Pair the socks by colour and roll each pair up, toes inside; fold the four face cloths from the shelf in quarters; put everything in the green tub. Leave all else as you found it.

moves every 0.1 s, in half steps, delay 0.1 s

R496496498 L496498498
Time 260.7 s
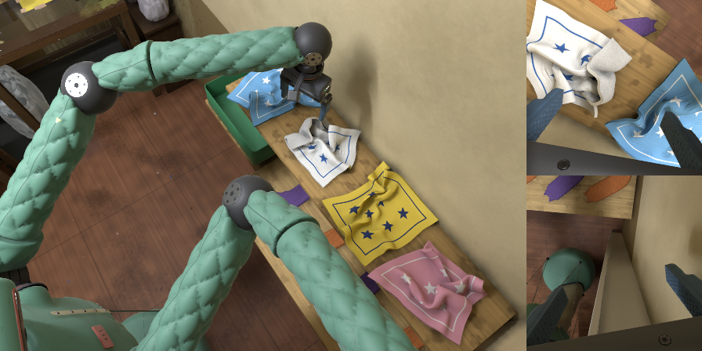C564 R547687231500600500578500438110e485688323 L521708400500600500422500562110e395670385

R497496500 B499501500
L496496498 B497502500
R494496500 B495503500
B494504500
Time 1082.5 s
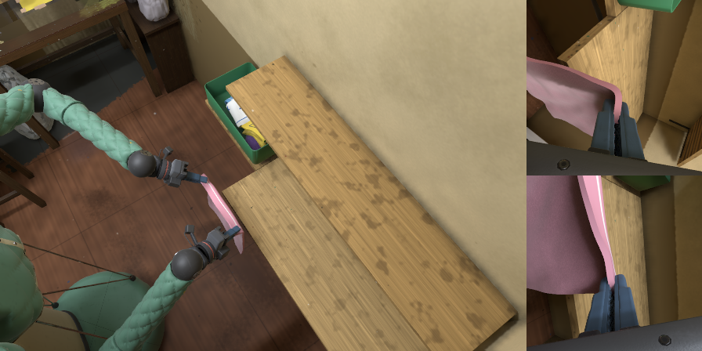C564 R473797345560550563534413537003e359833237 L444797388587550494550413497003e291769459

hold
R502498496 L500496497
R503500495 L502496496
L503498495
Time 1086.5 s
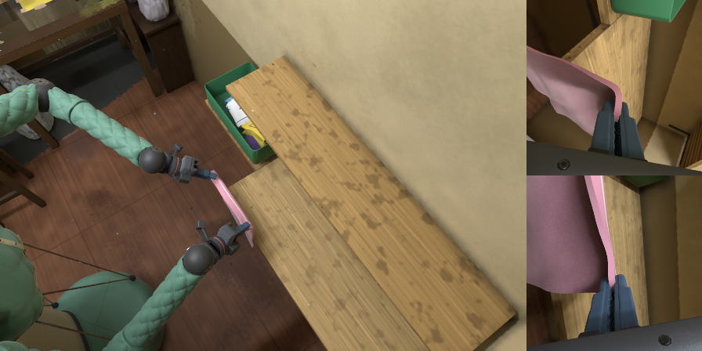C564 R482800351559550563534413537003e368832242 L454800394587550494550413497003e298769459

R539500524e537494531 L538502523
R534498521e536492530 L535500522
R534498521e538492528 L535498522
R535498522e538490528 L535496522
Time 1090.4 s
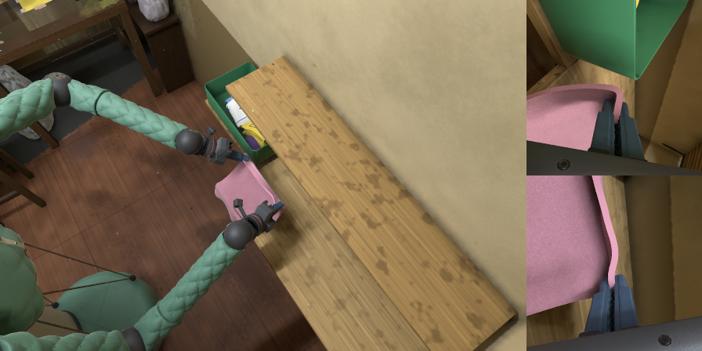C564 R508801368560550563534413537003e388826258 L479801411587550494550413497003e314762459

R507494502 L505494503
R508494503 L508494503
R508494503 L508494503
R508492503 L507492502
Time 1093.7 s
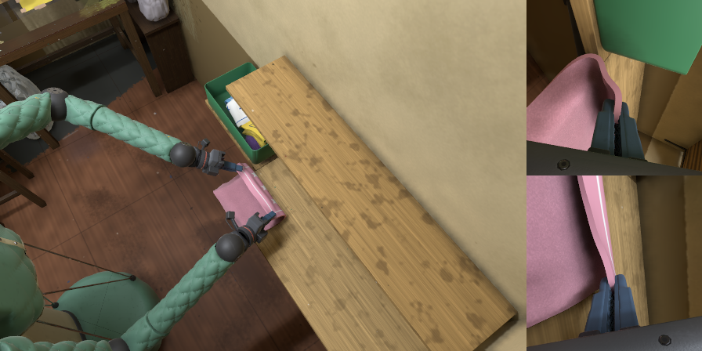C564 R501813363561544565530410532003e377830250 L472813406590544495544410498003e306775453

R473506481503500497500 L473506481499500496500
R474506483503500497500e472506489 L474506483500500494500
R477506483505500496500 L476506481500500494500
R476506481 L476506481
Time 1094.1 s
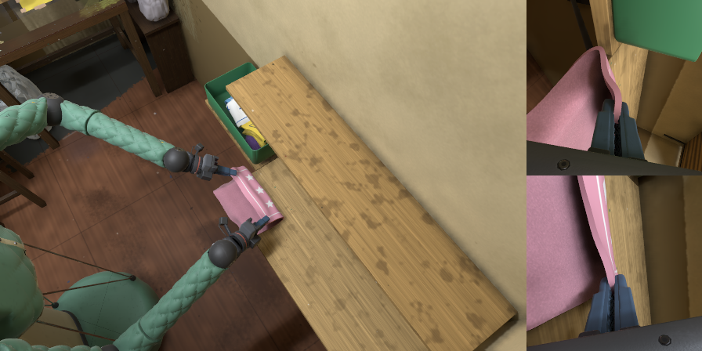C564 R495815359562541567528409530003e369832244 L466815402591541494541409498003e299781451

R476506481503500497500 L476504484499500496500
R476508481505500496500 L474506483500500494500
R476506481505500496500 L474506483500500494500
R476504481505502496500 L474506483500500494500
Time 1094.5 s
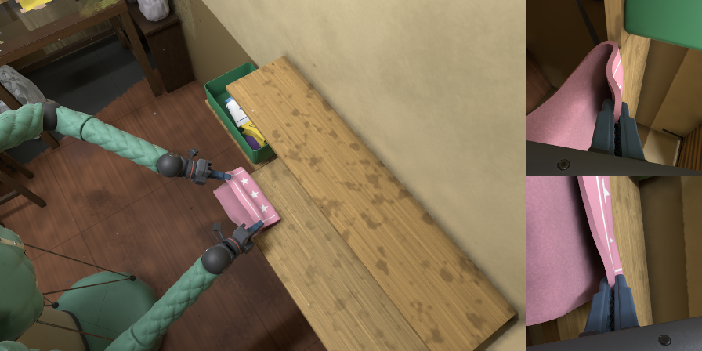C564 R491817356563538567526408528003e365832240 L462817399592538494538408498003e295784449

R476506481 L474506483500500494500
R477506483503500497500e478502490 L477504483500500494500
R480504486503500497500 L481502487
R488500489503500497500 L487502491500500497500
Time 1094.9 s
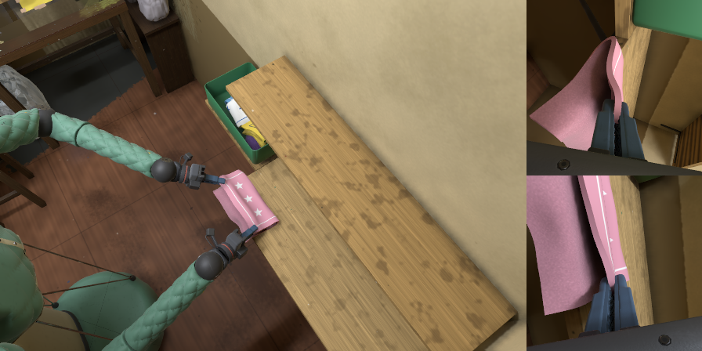C564 R486819353564536568524407526003e359833236 L457818396593535494535406498003e289789445

R493500492 L491502492
R496500495
hold
hold
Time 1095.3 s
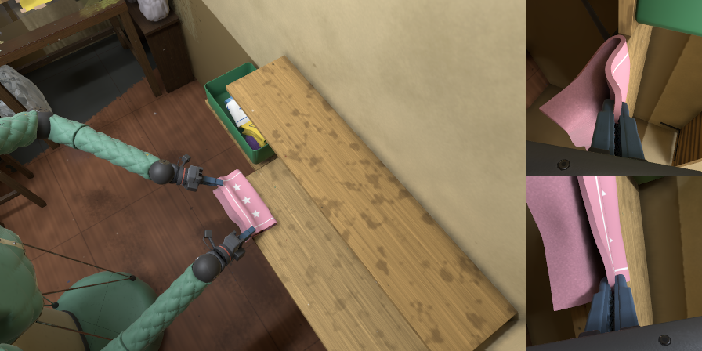C564 R484819352564535568524406525003e357833235 L455819396594534494534406498003e287790444

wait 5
R497498497 L497498497
R495498494502500499500 L495498494
R491500492 L491498492500500497500
R489500491502500499500 L489500491
R488500489502500499500 L487502491500500497500
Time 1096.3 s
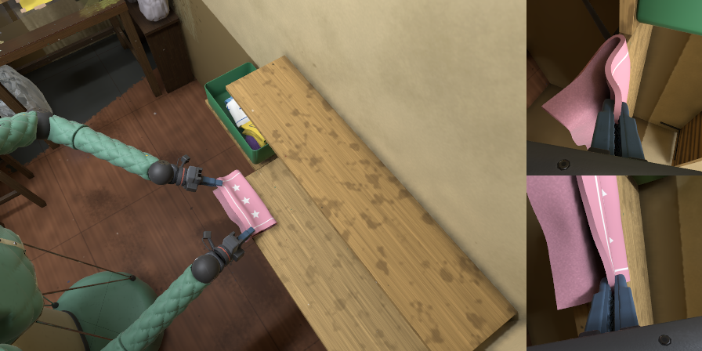C564 R483819351565534568523406525003e356833234 L454819395594534494534406498003e286791443

R487502488503500497500 L487502491500500497500
R487504488 L485504489
R487504488 L485504489500500497500
R488502489502500499500 L487502491
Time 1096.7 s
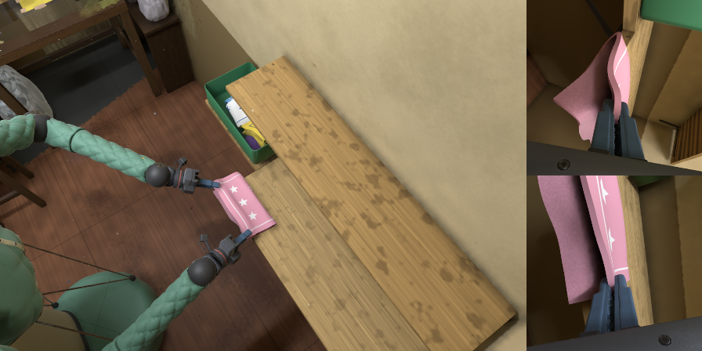C564 R481820349565532569522405524003e353833231 L452820393594533494533405498003e283793442

R489502491 L487502491500498497500
R491502492502500499500 L491500492
Re492500507 L495500494
L497498497
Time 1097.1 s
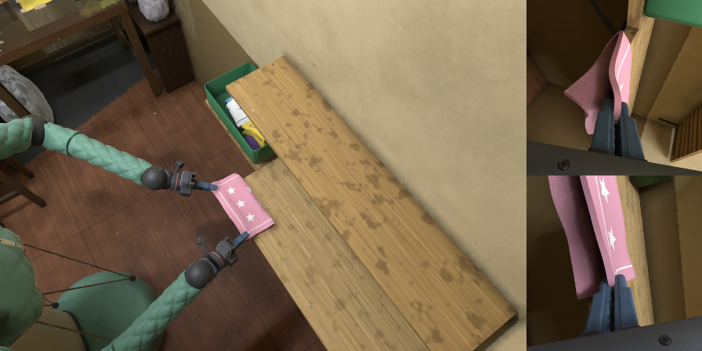C564 R478821348565532569521405523003e351833228 L449821392595531495531405498003e280796439

R500498497 L497498497
hold
hold
hold
Le508492509
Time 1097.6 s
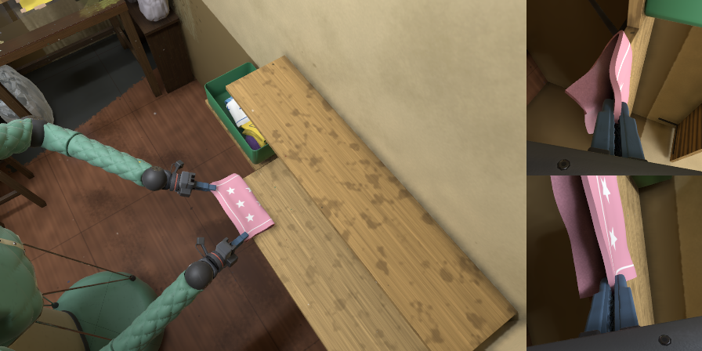C564 R478821348565531569521405523003e350833229 L449821391595531495531405498003e279796439

Le514478522
Le520466533
Le524460537
Le527458537
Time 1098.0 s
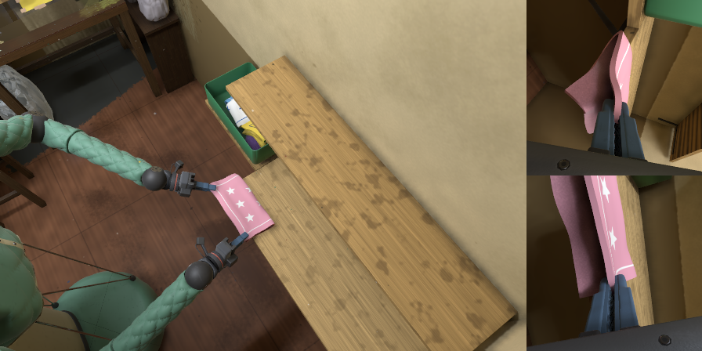C564 R478821348565531569521405523003e350833229 L449821392595531495531405498003e281792443

Le527458537
Le529456536
Le529456533
Le530454532
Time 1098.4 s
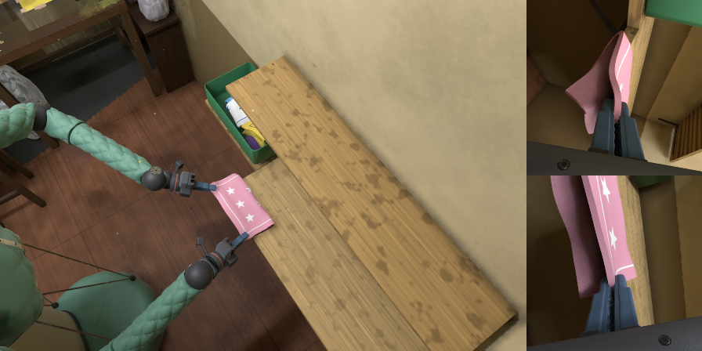C564 R478821348565531569521405523003e350833229 L449821392595531495531405498003e286783450

Le532454531
Le533454529
Le535454528
Le535454525
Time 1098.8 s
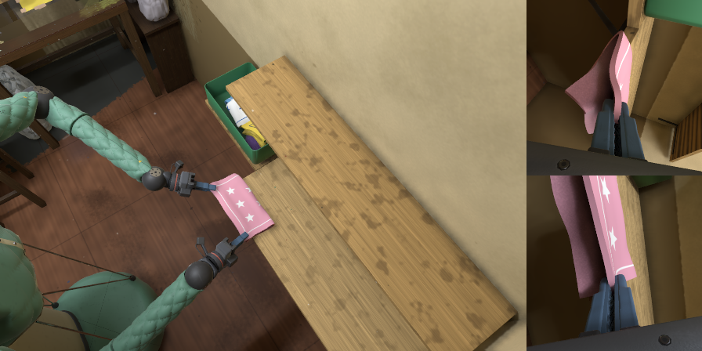C564 R478821348565531569521405523003e350833229 L449821392595531495531405499003e292774457

Le537452524
Le539448524
Le542448522
Le543450519
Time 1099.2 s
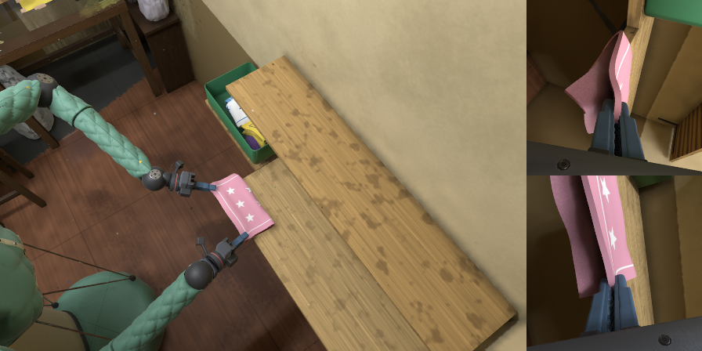C564 R478821348565531569521405523003e350833229 L449821392595531495531405499003e299763462

Le543450516
Le544448515
Le547446512
Le548450509
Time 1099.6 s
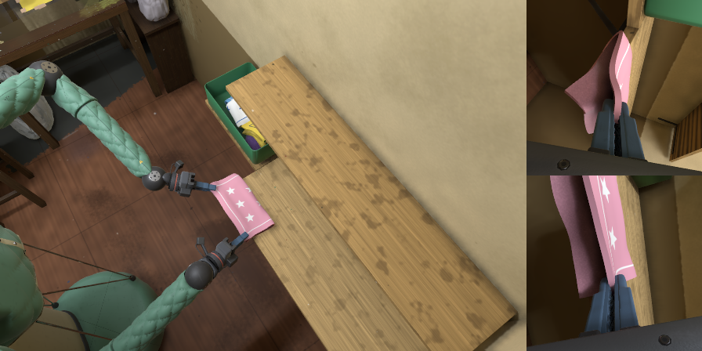C564 R478821348565531569521405523003e350833229 L449821392595531495531405499003e309750466

Le534466505
hold
hold
hold
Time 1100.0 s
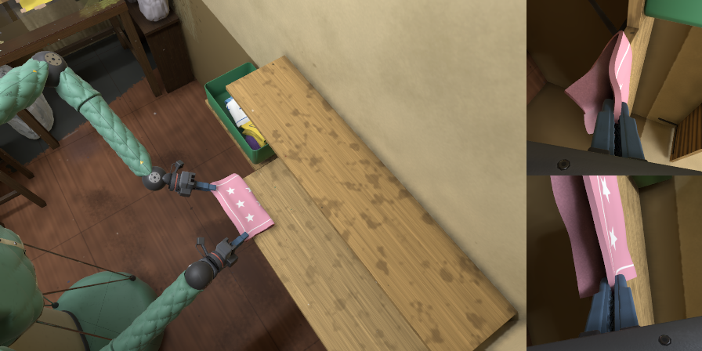C564 R478821348565531569521405523003e350833229 L449821392595531495531405499003e313745467

hold
L502492499500500500510
L503488497500500500517
L503486497
L502488499
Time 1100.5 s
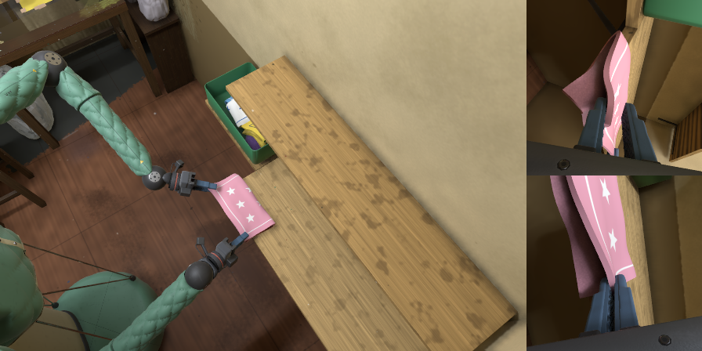C564 R478821348565531569521405523003e350833229 L449821392595531495531405499020e313744468

L497492503
L491496508500500497500
L483498517500498497500e483502504
L477498525500496497500e478500505
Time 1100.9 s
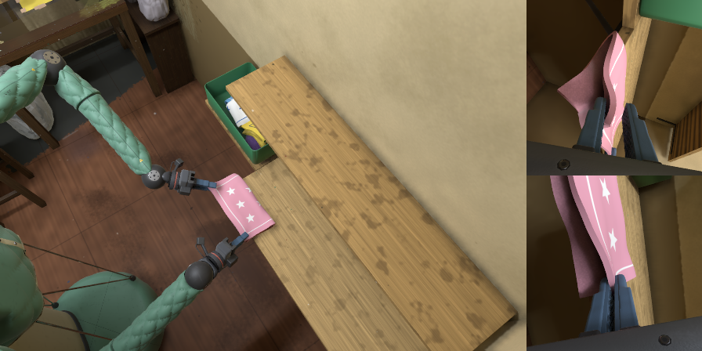C564 R478821348565531569521405523003e349833229 L448819393595530495530405499020e310744468

L477498528500494497500
L477500525500494497500
L481500521500494497500
L485500516500494497509
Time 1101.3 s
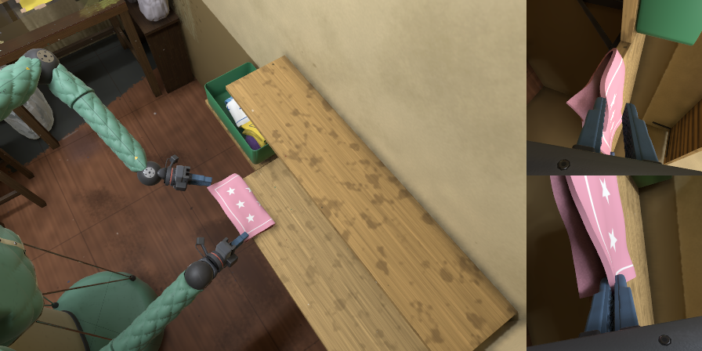C564 R478821348565531569521405523003e350833229 L443820399596529498529404500020e304744470

L494500511502490496500
L499500508502488493517
L505504509502484493500
L508506512503482492509
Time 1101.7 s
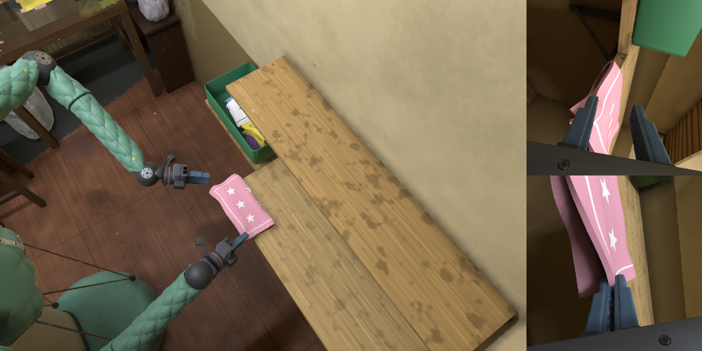C564 R478821348565531569521405523003e350833229 L442820402597526504526403501037e303747469

L512506514504478489500e523534480
L512508514504476489509e526538478
L513508515504472486500e527544474
L514510517504472486509
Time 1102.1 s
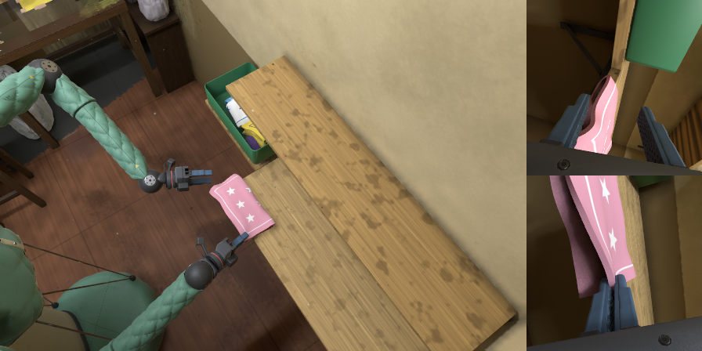C564 R478821348565531569521405523003e350833229 L445822405596519519519402502055e306753466

L514508517505472488500
L513508518505472488508
L512508516504474489500
L512506514504478489509
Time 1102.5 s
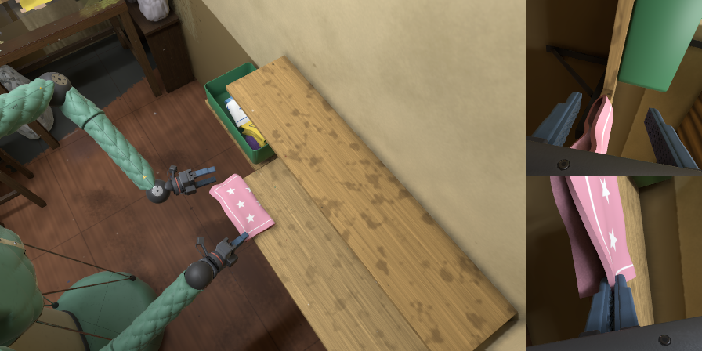C564 R478821348565531569521405523003e349833229 L448825409592509539509400502072e311763459

L509506511504480489500
L508504509503482492509e526524475
L505504506502488496500
L504500502502492496500
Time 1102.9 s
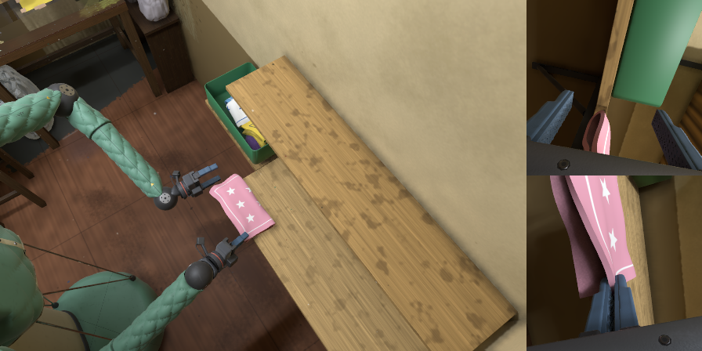C564 R478821348565531569521405523003e349833229 L450827412585502552501400501090e315770454

hold
hold
L500496500
hold
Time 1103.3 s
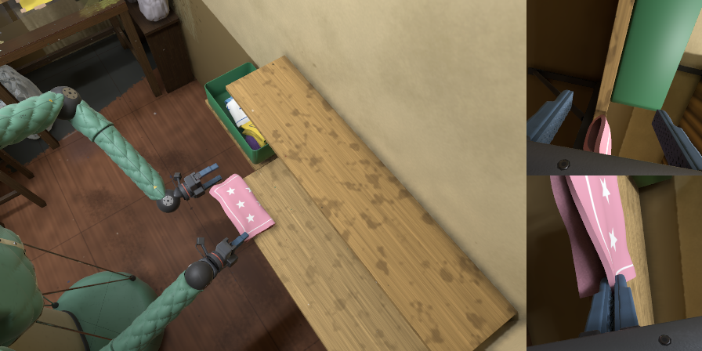C564 R478821348565531569521405523003e349833229 L450827413583500555500400500090e316771452

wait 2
L502496493
L507496486
L511496480
L516496473
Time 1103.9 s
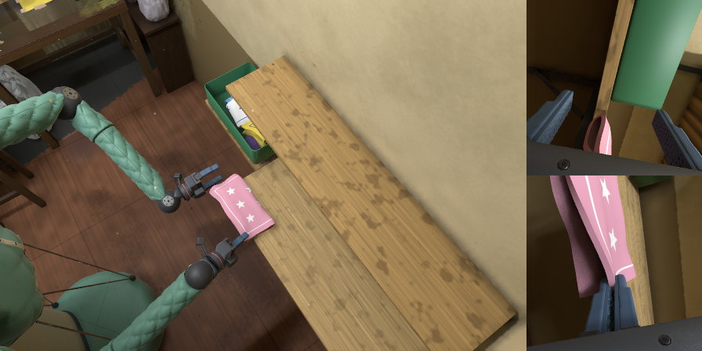C564 R478821348565531569521405523003e349833229 L451827412583500555500400500090e317772452

L518496469
L519498467e531510481
L519498467e534508481
L518498472
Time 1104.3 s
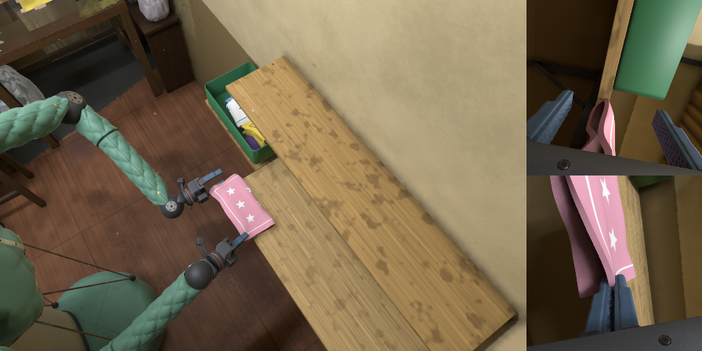C564 R478821348565531569521405523003e349833229 L456827405583500555500400500090e323774448

L513496478
L507496483
L503496492
hold
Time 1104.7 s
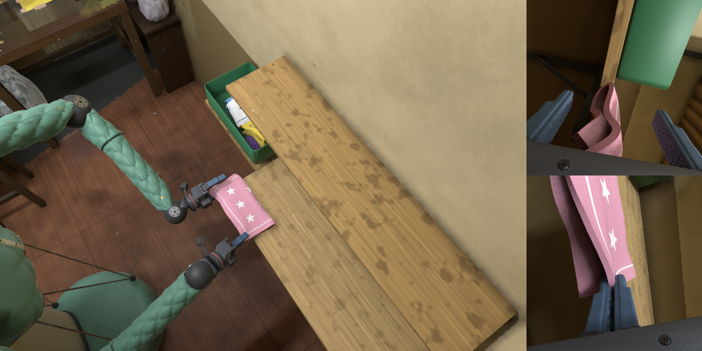C564 R478821348565531569521405523003e349833229 L458827401583500555500400500090e326776446

hold
L499498498500500500487
L499496498
hold
hold
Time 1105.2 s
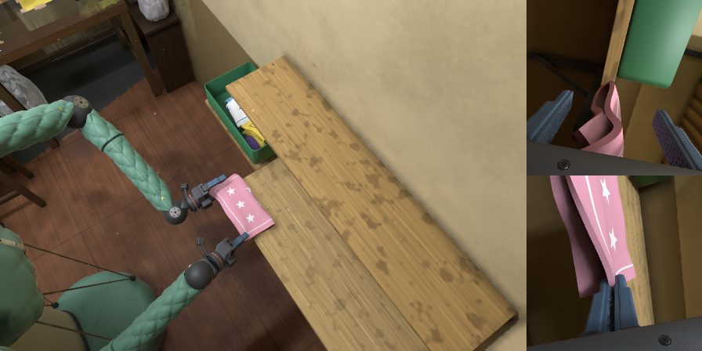C564 R478821348565531569521405523003e349833229 L458827401583500555500400500084e326776446

L499496498500500500488
L499494498
L499492498500500500487
L499492498
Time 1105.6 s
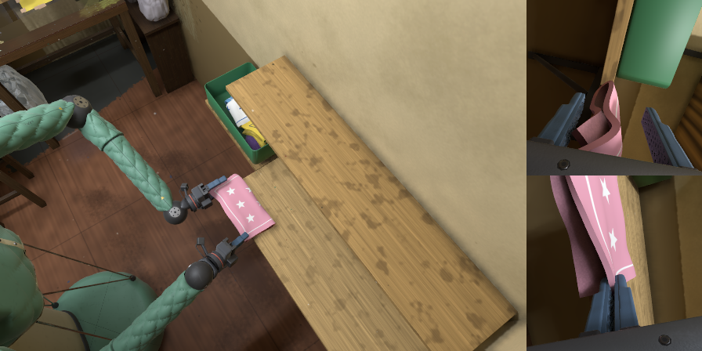C564 R478821348565531569521405523003e349833229 L458827401583500555500400500065e326775446

L499492498500500500487
L499490498
L499490498500500500488
L499492498
